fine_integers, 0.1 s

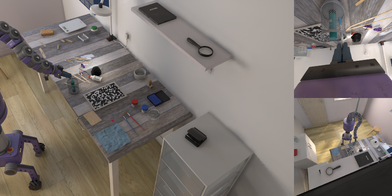R 598 205 138, 72 21 -66, -35 94 -8, 7. Base. Camera 812 -1353 1538, 16 66 -73, 98 -17 6
59797,20539,13792,-4436,22532,928,725,0,0,0

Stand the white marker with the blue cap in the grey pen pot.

59679,20565,12116,-4535,22497,698,703,0,6,2
